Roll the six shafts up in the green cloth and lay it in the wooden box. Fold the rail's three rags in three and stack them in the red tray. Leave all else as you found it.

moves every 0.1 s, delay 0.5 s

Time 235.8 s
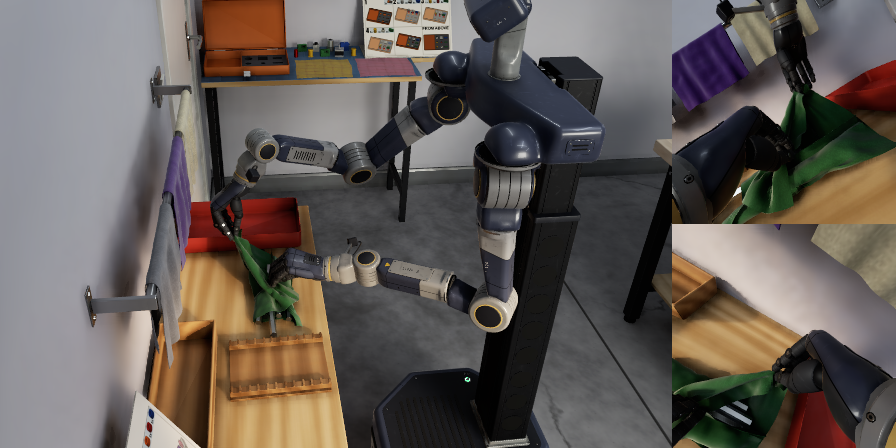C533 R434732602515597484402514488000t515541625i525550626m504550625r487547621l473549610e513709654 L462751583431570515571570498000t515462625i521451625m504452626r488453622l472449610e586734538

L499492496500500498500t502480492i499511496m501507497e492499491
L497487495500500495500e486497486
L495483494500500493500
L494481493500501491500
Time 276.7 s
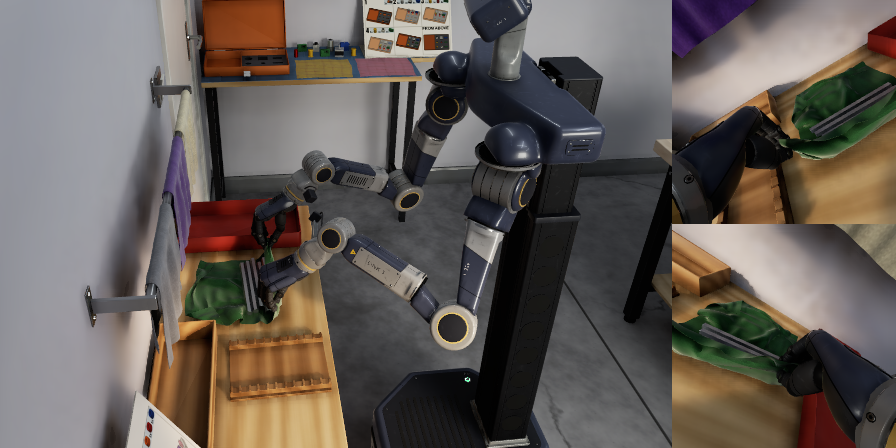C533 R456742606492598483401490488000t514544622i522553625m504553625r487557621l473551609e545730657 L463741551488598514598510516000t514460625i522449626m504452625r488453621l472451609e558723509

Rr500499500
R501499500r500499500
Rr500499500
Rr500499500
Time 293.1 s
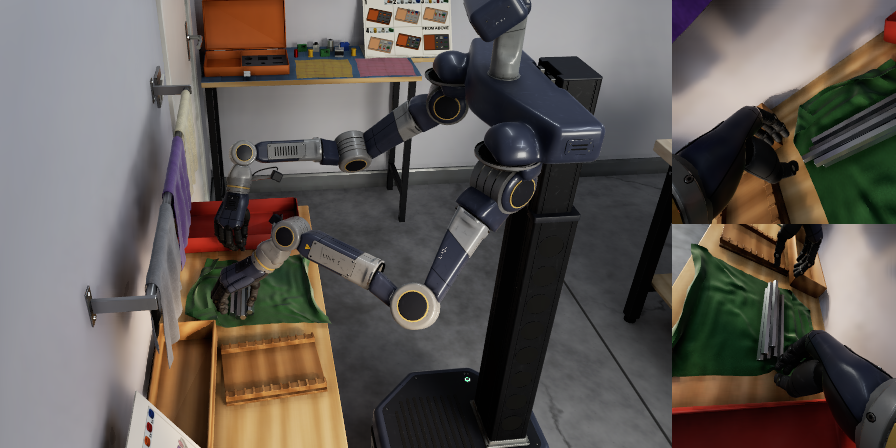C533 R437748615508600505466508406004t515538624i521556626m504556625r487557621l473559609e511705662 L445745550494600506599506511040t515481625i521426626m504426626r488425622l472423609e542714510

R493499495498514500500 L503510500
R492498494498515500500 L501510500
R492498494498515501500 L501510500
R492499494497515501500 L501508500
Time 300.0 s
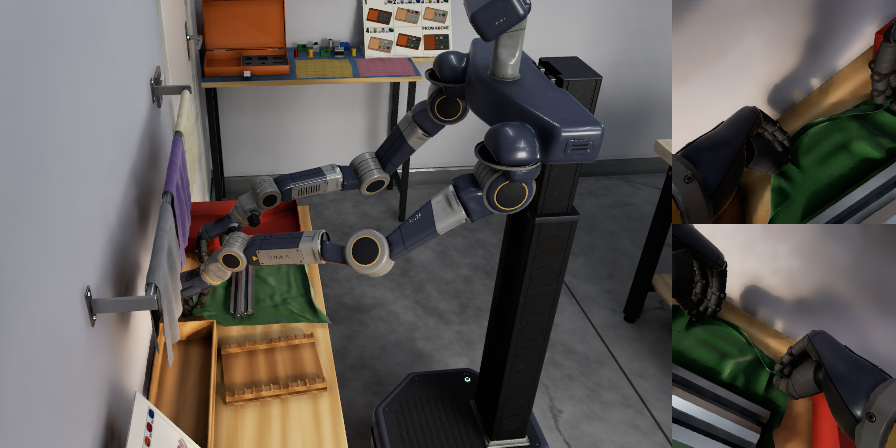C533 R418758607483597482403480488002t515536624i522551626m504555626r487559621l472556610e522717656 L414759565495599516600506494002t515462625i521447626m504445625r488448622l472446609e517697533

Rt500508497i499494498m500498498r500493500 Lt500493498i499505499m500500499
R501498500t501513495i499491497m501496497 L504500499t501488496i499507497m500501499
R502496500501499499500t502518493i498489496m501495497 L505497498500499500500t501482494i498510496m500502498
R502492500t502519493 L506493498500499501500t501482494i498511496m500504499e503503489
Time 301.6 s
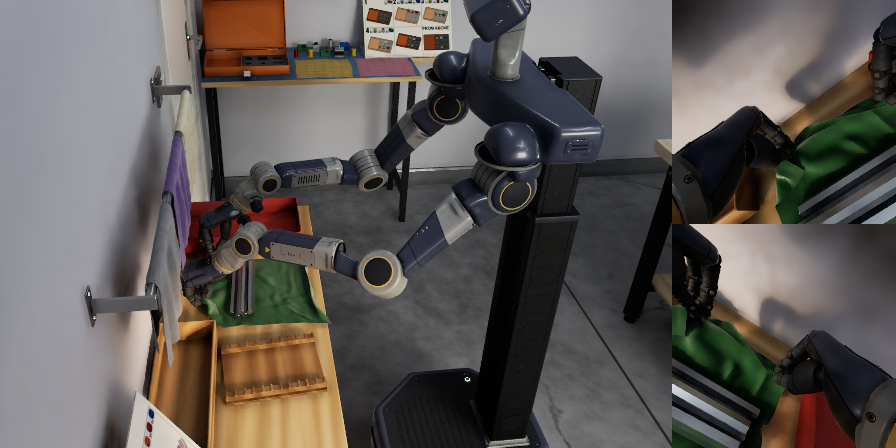C533 R420749607486597482403482482000t514538625i520550625m504549626r487547621l472549609e521716658 L420749565490598516599511497000t514459625i521449626m504450625r488453622l472451609e523703523

hold
hold
hold
hold
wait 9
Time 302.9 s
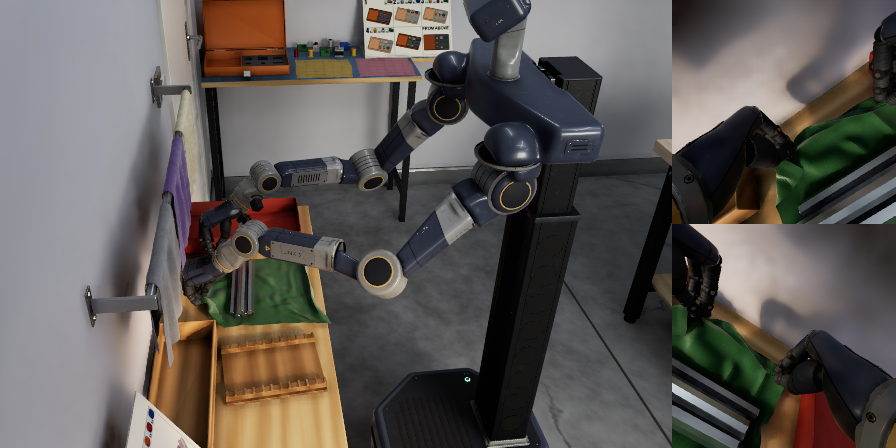C533 R420749607486597482403482482000t514538625i520550625m504549626r487547621l472549609e521716659 L420749565490598516599510498000t514459625i521449626m504450625r488453622l472451609e523703523

hold
R503497500 L505497500500500501500
R506495501500499500500 L508495500
R509493501 L512492499500500502500
R512492501499498501500 L517491499500500502500
R514491501 L520490499500500502500
R515491502500499502500 L521490499500500503500
R516493502500499502500 L522492499500500503500
R516495502500499501500 L522496499500500503500e516511491
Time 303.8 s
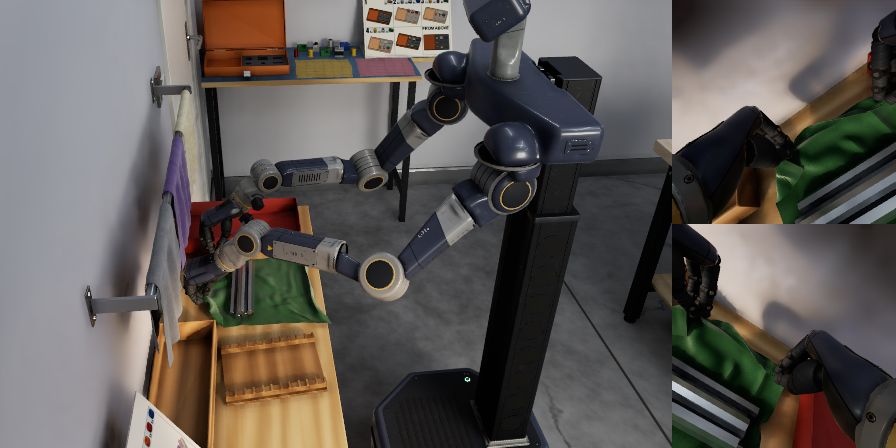C533 R421748608486597482403482481000t514538625i520550625m504549626r487547621l472549609e523717659 L422748565489598516599512498000t514459625i521449626m504450625r488453622l472451609e525705521

R516498501500499501500 L521499500500500503500
R517501502500499502500 L521501500500501503500
R519503502499500502500 L522503500500501503500
R520504503499500502500 L522504500501500504500
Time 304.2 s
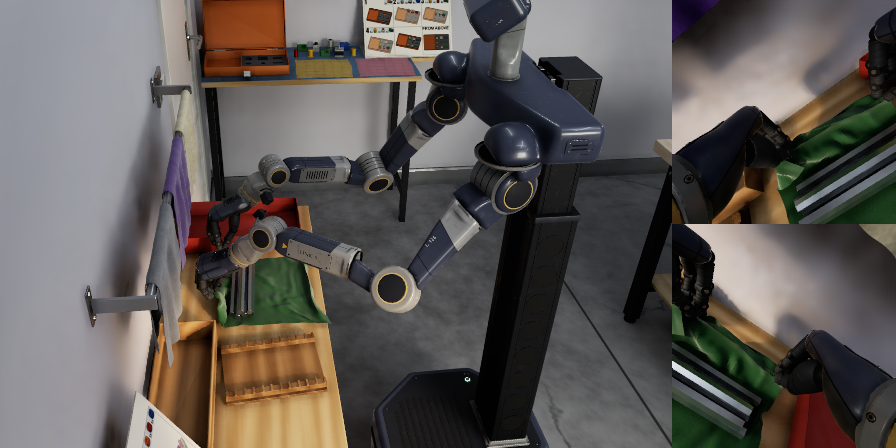C533 R427744608484597481404480479000t514538625i520550625m504549626r487547621l472549609e528721661 L430744564485597516599516498000t514459625i521449626m504450625r488453622l472451609e533711516

R519505503500500503500 L520505501501500504500
R517505502 L518506501500500503500
R514506501500500502500 L516506500500500503500
R513507501499500502500 L514507500500500503500
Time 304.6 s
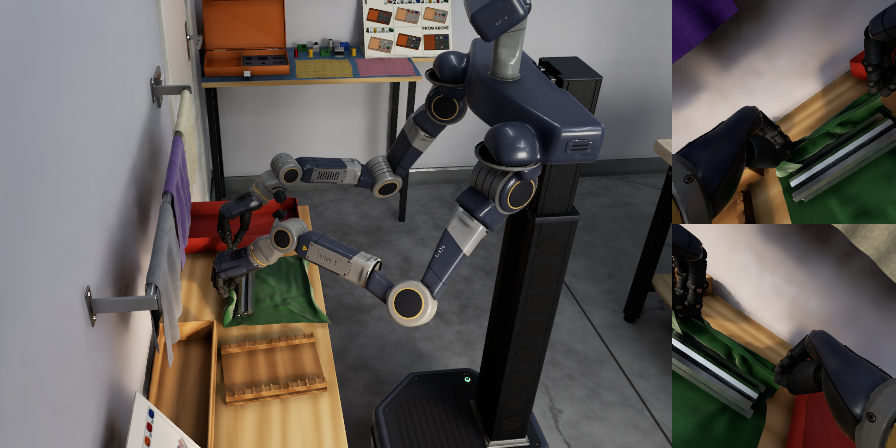C533 R434744609482596480405477478000t514538625i520550625m504549626r487547621l472549609e535725661 L439744565480597516598521497000t514459625i521449626m504450625r488453622l472451609e542717514

R513509502499500502500 L512509500500500502500
R512510502500500502500 L512510500500500502500
R511510501500500502500 L511511500500500502500
R509508501500500502500 L509510500
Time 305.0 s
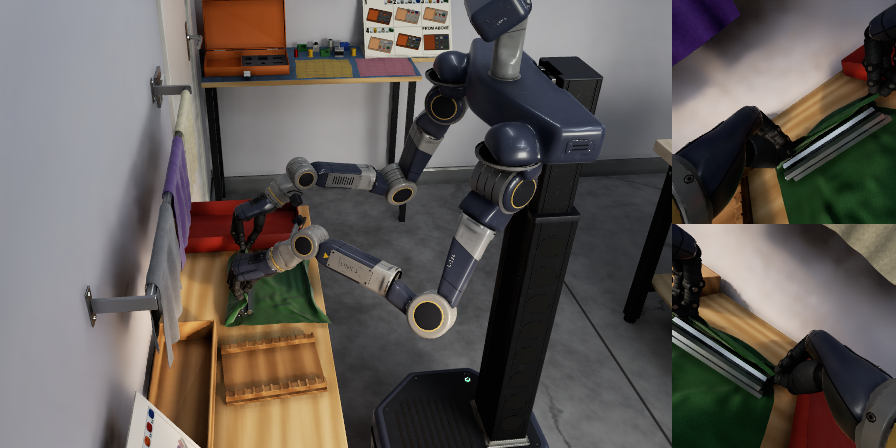C533 R442746610478595480406474479000t514538625i520550625m504549626r487547621l472549609e545729660 L447746565475595517596526498000t515459625i521449626m504449625r488453622l472451609e552723516

R507506501 L507507500500500501500
R504504501500500501500 L505504500
hold
hold
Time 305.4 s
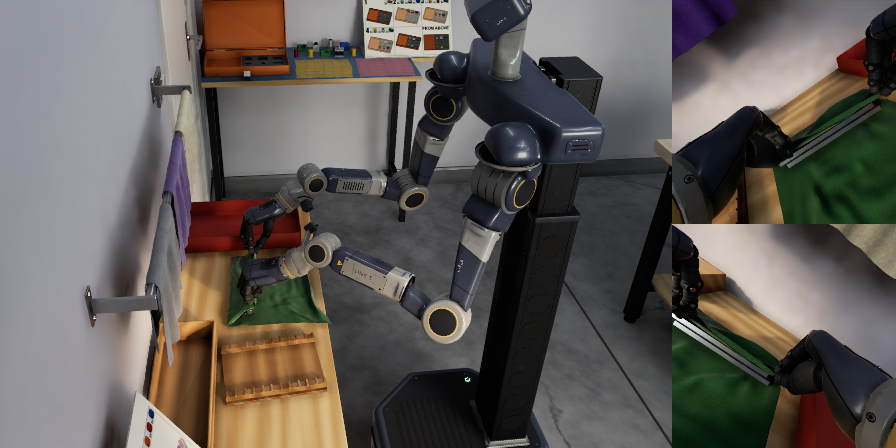C533 R446751611475595479407471479000t514538625i520550625m504549626r487547621l472549609e553732657 L452750565471594517595530498000t515459625i521449626m504449625r488453622l472451609e560727519

R501499500 L501500499
hold
hold
hold
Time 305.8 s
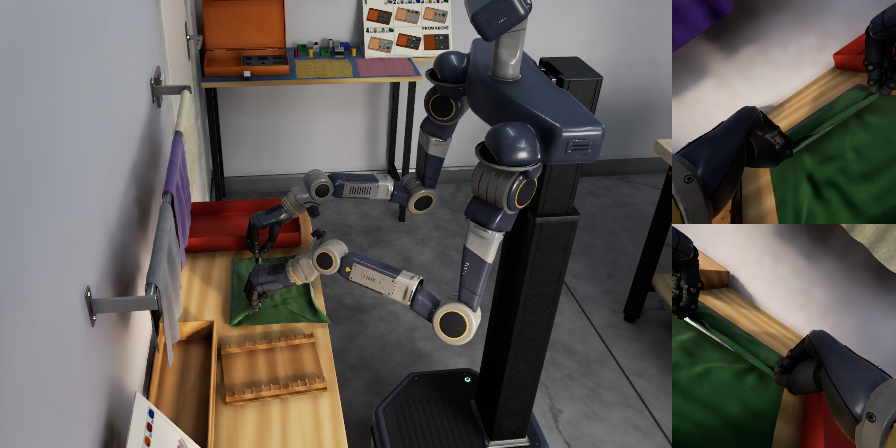C533 R449753611474594479407469479000t514538625i520550625m504549626r487547621l472549609e556733656 L454753566470594517595531498000t515459625i521449626m504449625r488453622l472451609e563729520

hold
hold
hold
hold
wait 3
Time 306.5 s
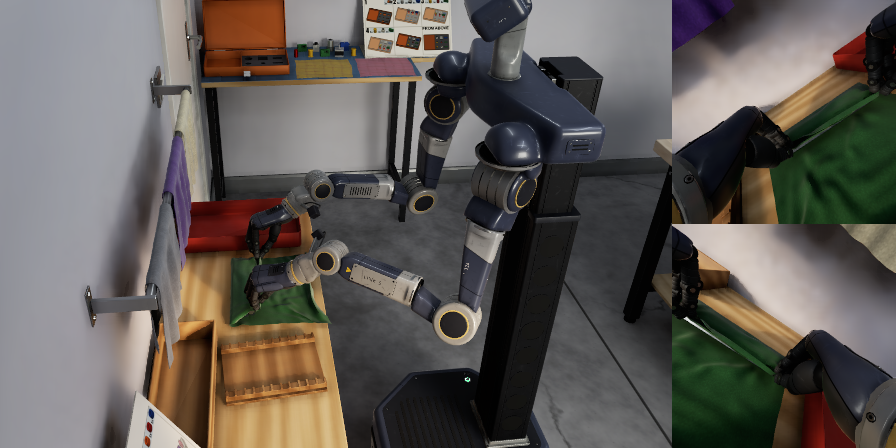C533 R449753611474594478407469479000t514538625i520550625m504549626r487547621l472549609e557733656 L454753565470594517595531498000t515459625i521449626m504449625r488453622l472451609e563729520

hold
hold
hold
hold
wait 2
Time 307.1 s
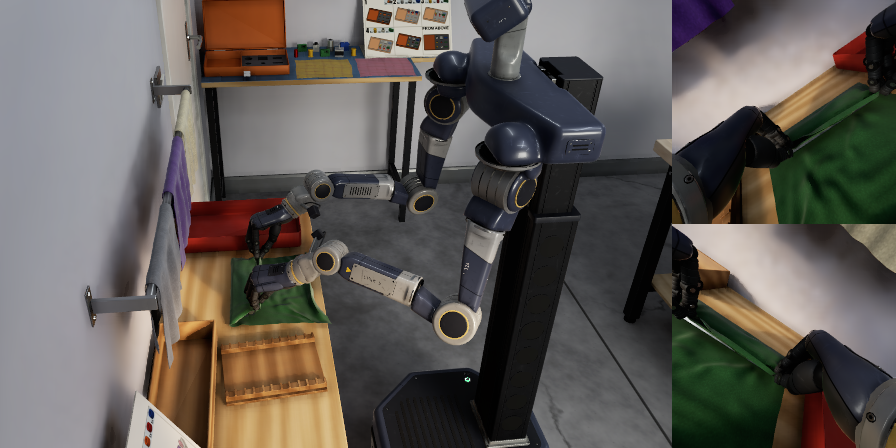C533 R449753611474594478407469479000t514538625i520550625m504549626r487547621l472549609e557733656 L454753565470594517595531498000t515459625i521449626m504449625r488453622l472451609e563729520

Rl500501500 Lm500504498
Rt502511496i500496498m500500498r500505501l499505500 Lt501491496i499504498m500499499r499495500l499496501
Rt501498498i501508500m500511500r500510500l498516501 Lt501504499i500491501m500490500r500490500l499488501
Rt501489499i501513499m500517499r500522502l499517501 Lt501513499i500484501m500486500r499479502l499483501
Rt501486500i500515500m500515500r500515500l501515500 Lt501514500i500483501r500485500l501484499
Ri500512500r500510499l502506499 Lt500511500i500488499m500492500r501491499l501491499
Rt500496500i500506500l502503499 Li500495498l501496499
Rt500499500i500501500 Lt500501500i500499499
hold
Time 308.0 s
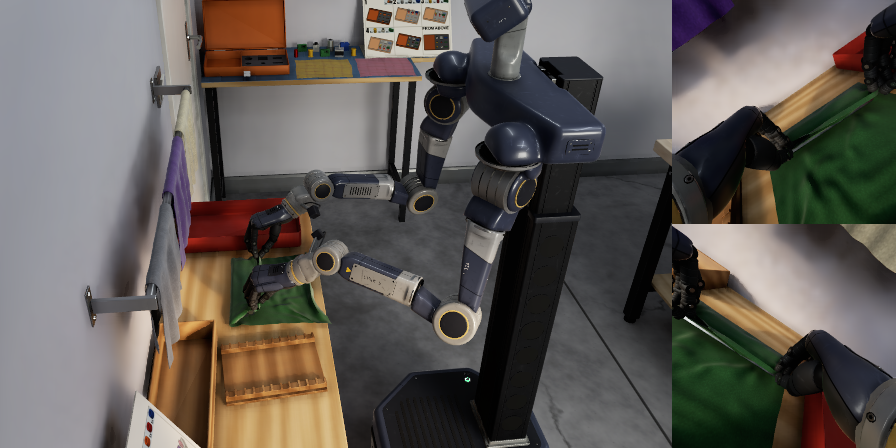C533 R449753611474594479407469479006t515536624i521556625m504559626r487558622l470562610e557733656 L454753565470594517595531498007t515463624i521443627m504441625r487441622l471439610e563729520

hold
hold
hold
hold
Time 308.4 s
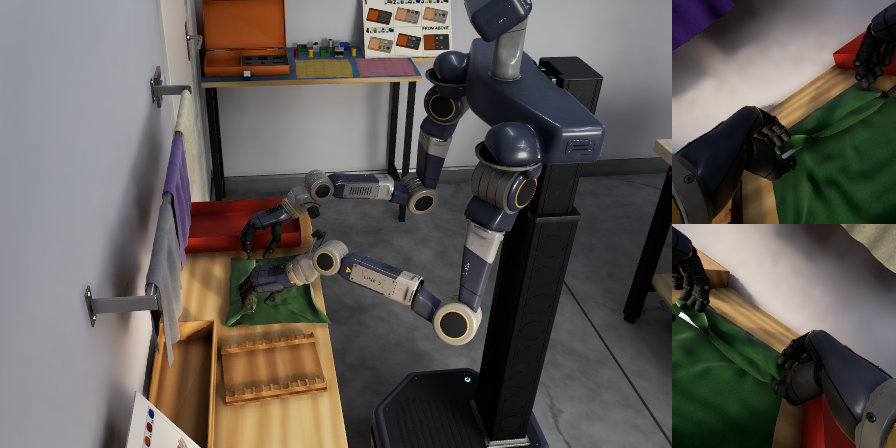C533 R449753611474594479407469479026t515526624i521567625m504567626r487568621l473569609e557733656 L454753565470594517595531498027t515474624i521433625m504433625r488432621l472430609e563729520

R503500501 L502500500
R504500501 L504500500e501499498
R506500500500500499500 L506500500
R508500500 L508500501500500499500
R509501501500500499500 L510501501
R510501501500500499500 L510500500500500499500
R511500501500500498500 L511500500500500498500
R512499501 L512500500500500498500
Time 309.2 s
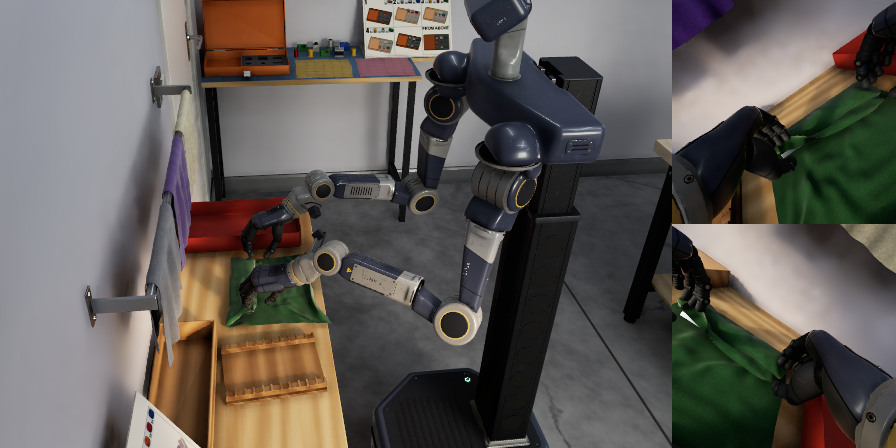C533 R450753611474594478407469479026t515526624i521567625m504567626r487568621l473569609e558733656 L455753565470594517595531498026t515474624i521433625m504433625r488432621l472430609e564729520

R512498501501500498500 L513499500500500498500
R513497502501501497500 L514496500500499497500
R514494502501501497500 L515494498499498496500
R515492501501501496500 L516492498499497496500
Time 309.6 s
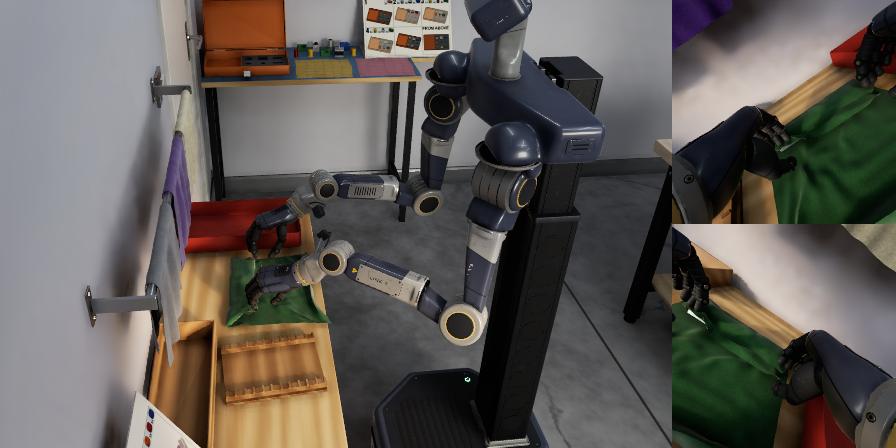C533 R453754611476595479407471479026t515526624i521567625m504567626r487568621l473569609e562734654 L459754566472594517596529498026t515474624i521433625m504433625r488432621l472430609e567730521

R516491500501502495500 L518491497500496496500
R517490500500502495500 L519490497500496495500
R517490501500502495500 L518490497500495495500
R516491501501503495500 L518491497500495495500
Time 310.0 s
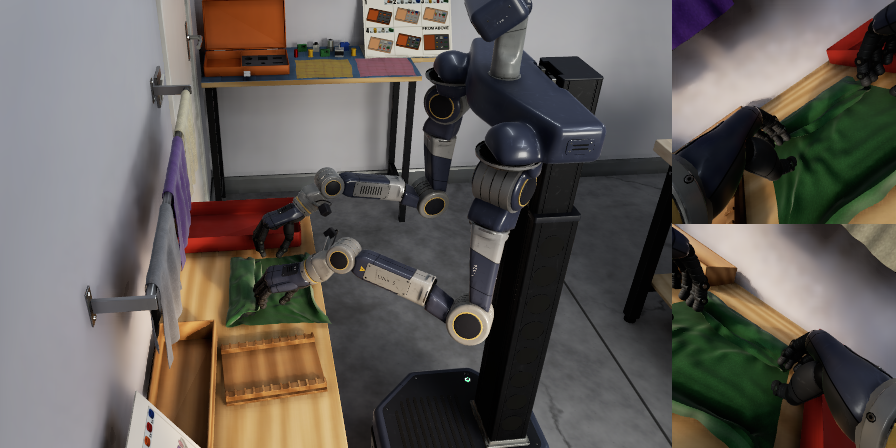C533 R459753612479596480405475480026t515526624i521567625m504567626r487568621l473569609e565734652 L464753566475595517597525499026t515474624i521433625m504433625r488432621l472430609e571732524

R516494500501502496500 L518494498500496495500e505502503
R516496500501502496500 L517496498500496496500e505502504
R515498501501502496500 L517498498500495496500
R514499501501502496500 L517500499500495496500
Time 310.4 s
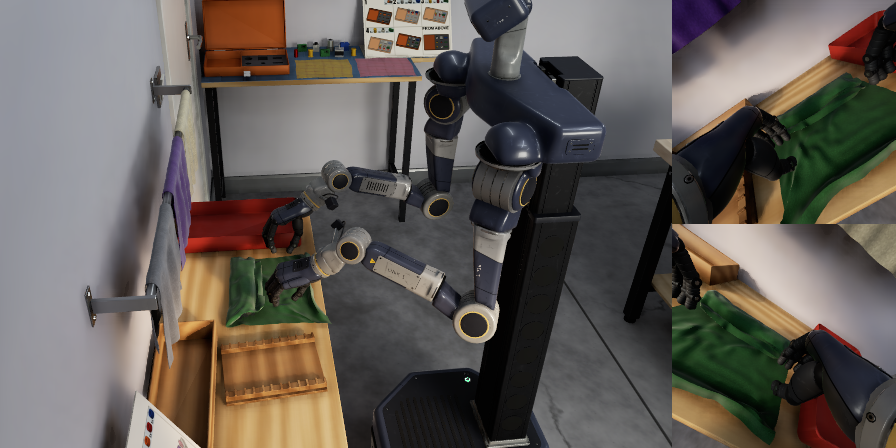C533 R466749613485597481403481482026t515526624i521567625m504567626r487568621l473569609e567734651 L472749564481597515598519504026t515474624i521433625m504433625r488432621l472430609e575733527

R514501500500502496500 L517501500501495496500
R514502500500501496500 L516501500501494496500
R511502501501501497500 L513501499500495497500
R507501500500501498500 L509501500500497498500
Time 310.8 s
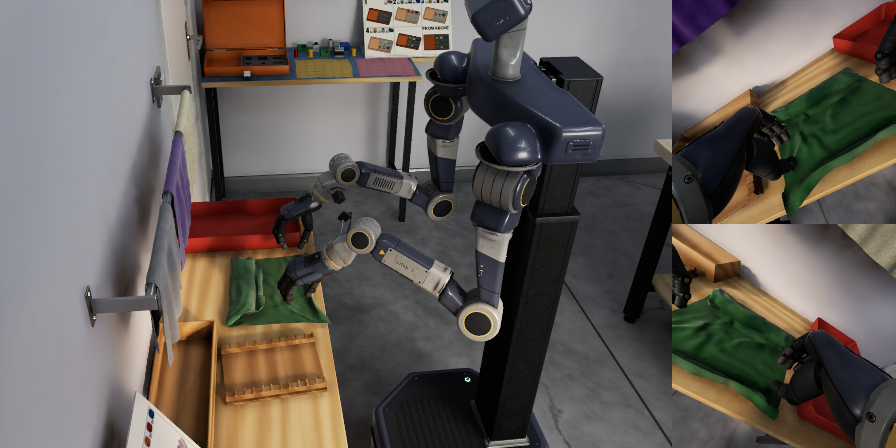C533 R473747613490598483402488486026t515526624i521567625m504567626r487568621l473569609e569735650 L479747563486598514599513512026t515474624i521433625m504433625r488432621l472430609e578734531

R504500499 L505501500
hold
hold
R501502500 L501502500
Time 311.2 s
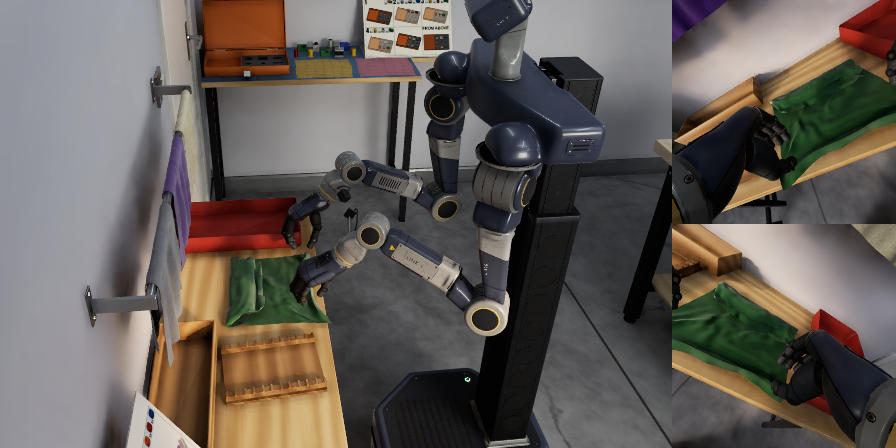C533 R478747614495599484401493488026t515526624i521567625m504567626r487568621l473569609e572735648 L486747563490598515598507520026t515474624i521433625m504433625r488432621l472430609e583734536

R501505500 L501505500
R501508500 L501508500500499500500
R501511500500499500500 L501512500
R500514500 L500514500500499500500
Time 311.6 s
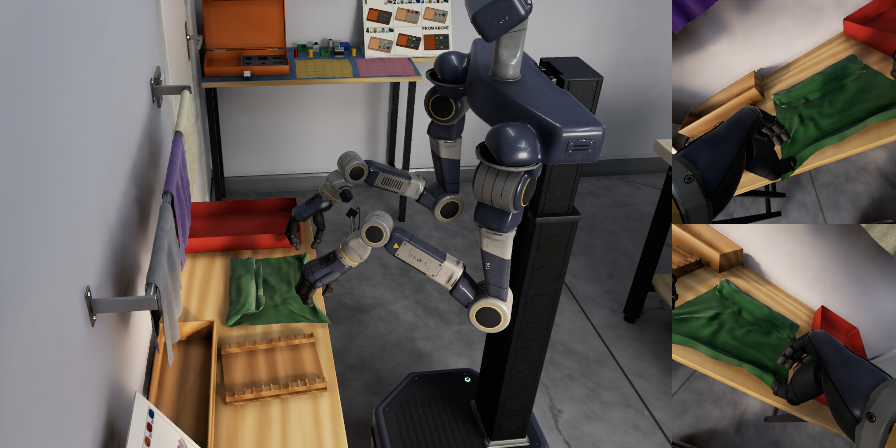C533 R480748613497599484401495489026t515526624i521567625m504567626r487568621l473569609e573735648 L488748563491599514597505522026t515474624i521433625m504433625r488432621l472430609e584735538

R500515499 L500514501500498500500
R501514499 L501514500
R501513500 L501513500500499501500
R501509500501499501500 L501510500
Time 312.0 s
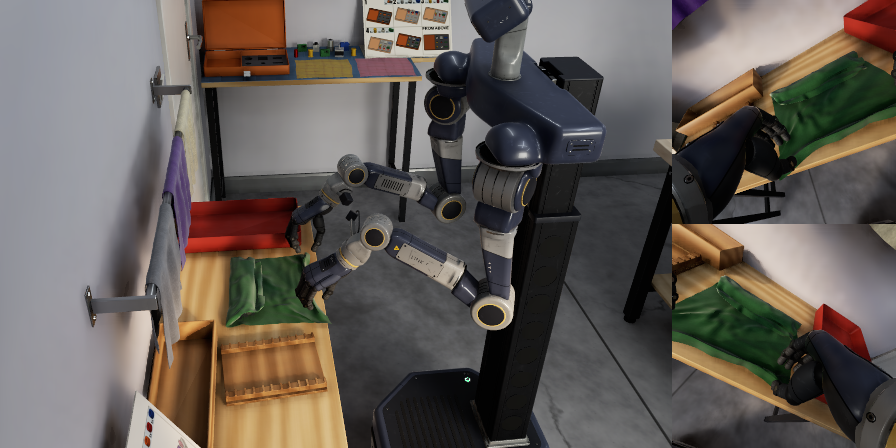C533 R480751613497599484401495488026t515526624i521567625m504567626r487568621l473569609e575734647 L488751563492599514597505522026t515474624i521433625m504433625r488432621l472430609e587734541

R501506500 L501506500
R500503500500500500500
hold
hold
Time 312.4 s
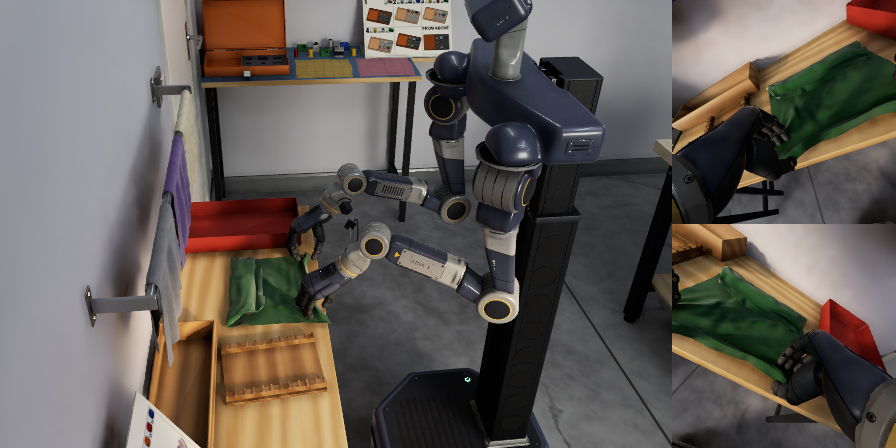C533 R480758613497599484401495487026t515526624i521567625m504567626r487568621l473569609e578734645 L488758563491599514597505524026t515474624i521433625m504433625r488432621l472430609e591734547

Rt499501500
Rt499504500i500496500m500496500r500497500l500496500 Lt500496500i500505500m500504500r500504500l500504500
Rt500505500m500495500r500496500l500495500 Lt500495500m500505500l500505500
Ri500495500m500495500r500496500l500495500 Lt500495500i500506500m500505500r500505500l500505500
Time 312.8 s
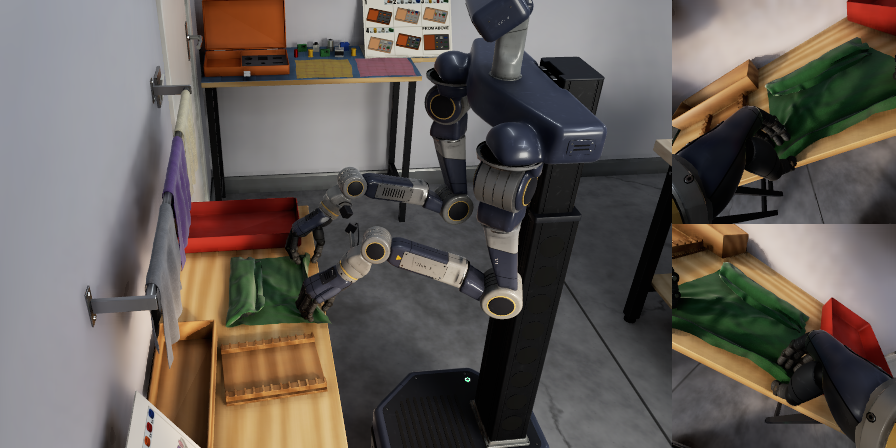C533 R480759613497599484401494487027t515525624i521567625m504567625r487568621l473569609e578734645 L488759563490598514597506525026t515474624i521433625m504433625r488432621l472430609e592734548

Rt500505500i500495500m500495500r500496500l500495500 Lt500494500i500506500m500505500r500505500l500505500
R501501499t500504500i500495500m500495500r500496500l500495500 Lt500495500i500506500m500505500r500505500l500505500
Rt499504500i500495500m500495500r500496500l500495500 L500502500t500494500i500506500m500505500r500505500l500505500
Rt500504500i500495500m500495500r500496500l500495500 Lt500494500i500506500m500505500r500505500l500505500
Rt500504500i500495500m500495500r500496500l500495500 Lt500493499i500506499m500505500r500505500l500505500
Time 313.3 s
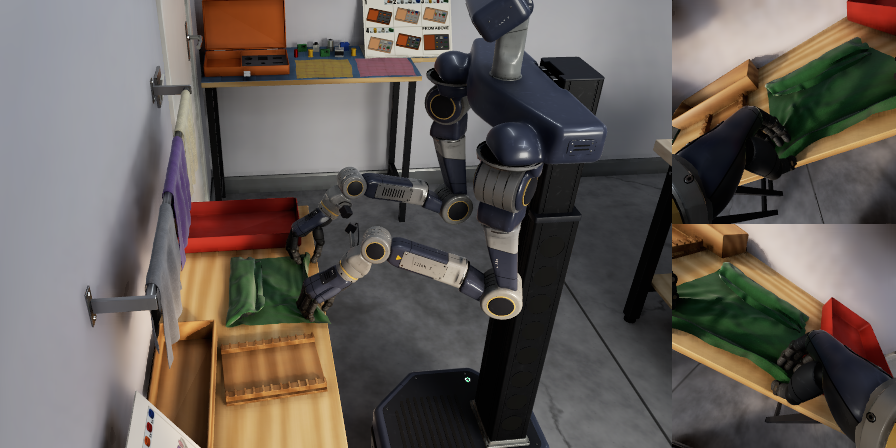C533 R480759613497599484401495487020t515528624i521563625m504563625r487565621l473565609e578734645 L488759563491599514597506525020t515471625i521437626m504437625r488436621l472434609e592734548

Rt500505500i500495500m500495500r500496500l500494500 Lt500492499i500507499m500505500r500505500l500505500
Rt500505500i500494500m500495500r500496500l500494500 Lt500493499m500505500r500505500l500505500
Rt500505500i500494499m500495500r500495500l500494500 Lt500494500i500505499m500504501r500505500l500505500
Rt500505500i500494499m500495500r500495500 Lt500493499m500504500r500505500l500505500
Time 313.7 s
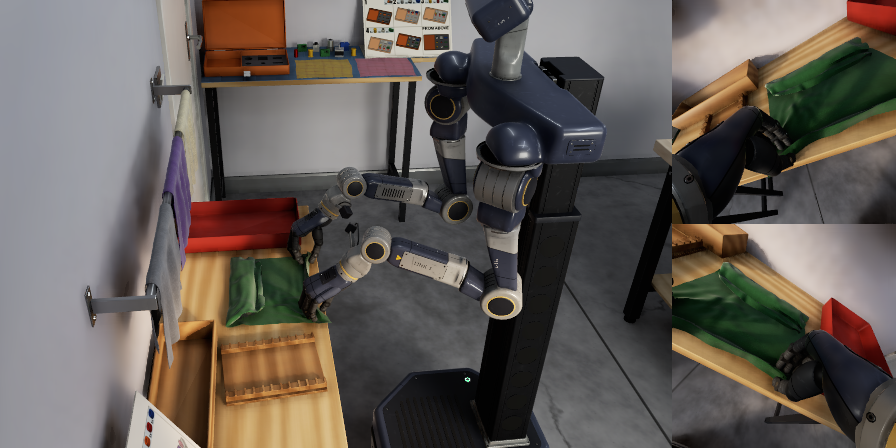C533 R479759613496599484401494487010t515533624i521557625m504557625r487560621l472559609e578734645 L488759563491599514597506525009t515467625i521444626m504443625r488442622l472440609e592734548

Rt500506500m500495500r500495500 L502502501t500495499i499504499m499500500
Rt500508499r500495500 Lt500490497i499507498m500501499
R502503500t501508497i499495498m500498498 Lt501486495i499509497m500502499
Rt501514495i499492497m500496497 Lt501485495
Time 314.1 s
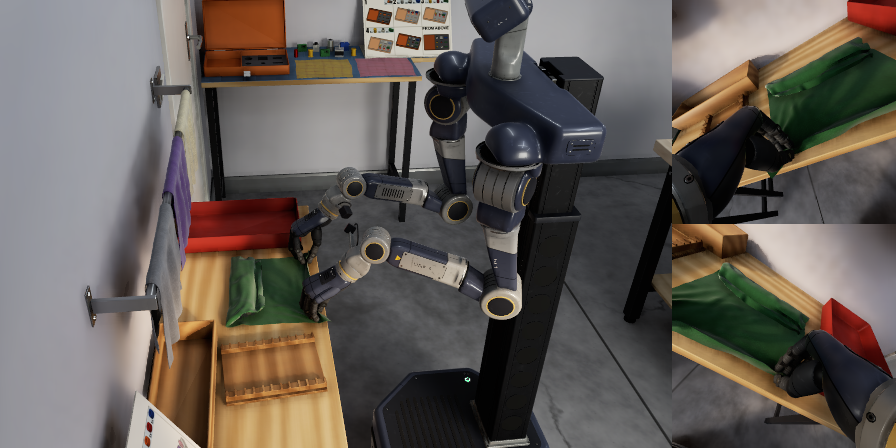C533 R479759613496599484401494487000t515537625i521552626m504552625r487555621l472552610e578734645 L487759563490599514597506525000t515463625i521449626m504449625r488449622l472447609e592734548

Rt501516495i499491497
hold
hold
R500499500t502520493i498489496m501495498 L500499500t502481493i498511495m500503498
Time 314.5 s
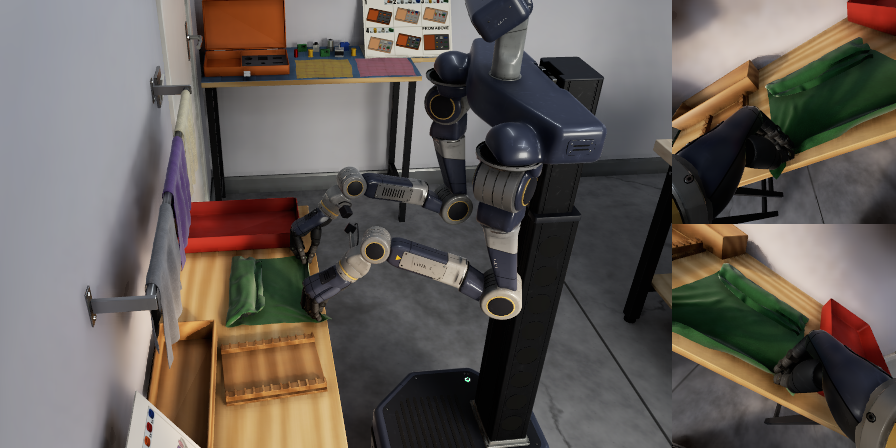C533 R479758613496599484401494487000t515538626i522550626m504550627r487549622l472549610e578734645 L488759563490599514597506525000t515462626i521449626m504450625r488453622l472451609e592734548

R498496500t502521492i498488495 L498495499m500504498
R495490500 L494489499500502500500t502481492i498512495
R492485500t502516494i498491496m500496498 L491485498500503500500t501486495i499510496m501502499
R491482499500500501500t501512496i499494498m500497499 L490482498500503501500t501490497i499508497m501501500
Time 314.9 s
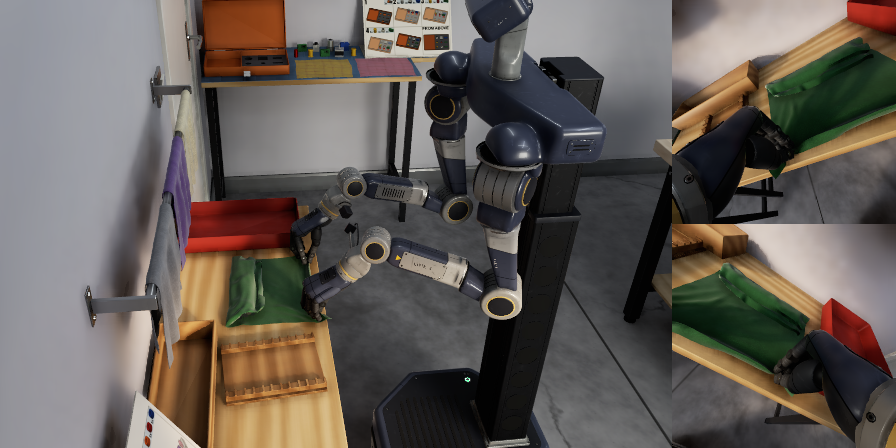C533 R479759613496599484401494487000t515538626i522550626m504549625r487548621l472549610e578734645 L488759563490598514597506525000t515461625i522449626m504450625r488453622l472451609e592734548

R490481499i499494498 L489481498500503501500t501490497e472496466
R490482500 L489481497500503501500e472494468
R491484500e480498514 L491484497500503501500
R494488500500500501500e485498511 L494487498500502500500
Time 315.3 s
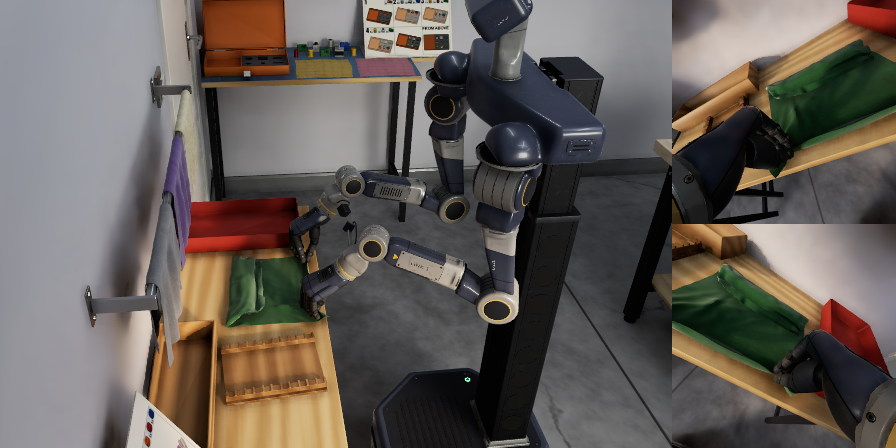C533 R477756613497599484401495487000t515538626i522549625m504549625r487547621l472549610e573735648 L486756563491599514597506523000t515460625i521448626m504451625r488453622l472451609e585735539

R496492501 L496491499500502500500
R499496500 L498495500
Lt501489497i499509497
Lt501490497i499508497
